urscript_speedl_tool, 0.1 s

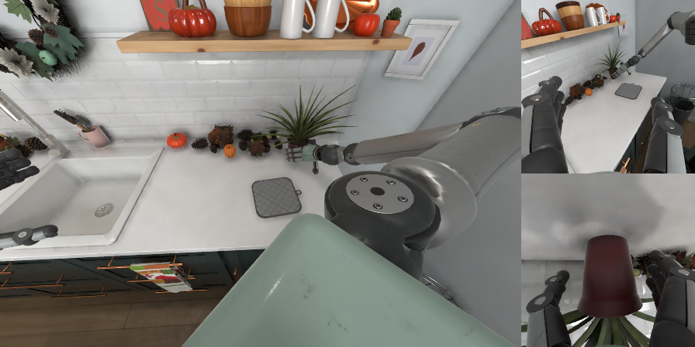R 194 554 662, -31 56 77, -92 2 -39, 119, tips 0 -69 145, 23 67 147, 0 67 147, -23 67 147. L -370 228 161, 69 16 70, 66 26 -71, 126, tips 0 76 145, 23 -74 147, 0 -74 147, -23 -74 147. Camera 1524, 0 74 68, 100 0 0

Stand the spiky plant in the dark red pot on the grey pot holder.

speedl(in_tool([-0.021, -0.002, 0.035, 0.00, 0.00, 0.00]), a=5) # right
rq_move(16) # right
set_thumb([0.000, 0.000, 0.000]) # right
set_index([0.000, 0.000, 0.000]) # right
set_middle([0.000, 0.000, 0.000]) # right
set_ring([0.000, 0.000, 0.000]) # right
speedl(in_tool([0.000, 0.000, 0.000, 0.00, 0.00, 0.00]), a=5) # left
rq_move(0) # left
set_thumb([0.000, 0.000, 0.000]) # left
set_index([0.000, 0.000, 0.000]) # left
set_middle([0.000, 0.000, 0.000]) # left
set_ring([0.000, 0.000, 0.000]) # left
